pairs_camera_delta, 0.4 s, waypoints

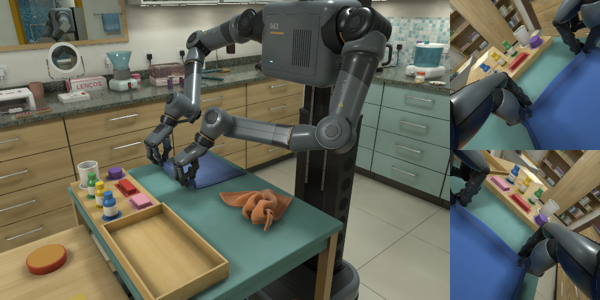R -232 43 1233, 2 92 39, -73 28 -63, 0, tips 16 34 123, 24 48 124, 6 49 124, -13 41 62. L -123 98 1096, 2 91 41, 92 -17 35, 1, tips 16 -33 124, 24 -50 125, 6 -49 124, -13 -40 62. Base. Camera 544, -2 -92 -39

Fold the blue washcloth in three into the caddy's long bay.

R: position x=-1 y=-29 z=-12 rotation rx=+0.1 ry=-0.1 rz=+0.1 thumb thumb_x=+6 thumb_y=+38 thumb_z=-18 index index_x=-2 index_y=-19 index_z=-10 middle middle_x=+0 middle_y=-18 middle_z=-11 ring ring_x=+0 ring_y=+0 ring_z=-3 | L: position x=-1 y=-27 z=-14 rotation rx=+0.1 ry=-0.4 rz=-0.1 grip=-1 thumb thumb_x=+6 thumb_y=-40 thumb_z=-20 index index_x=-2 index_y=+22 index_z=-11 middle middle_x=+0 middle_y=+18 middle_z=-11 ring ring_x=+0 ring_y=+0 ring_z=-4 | base forward=+0 left=+0 turn_left=-0.1
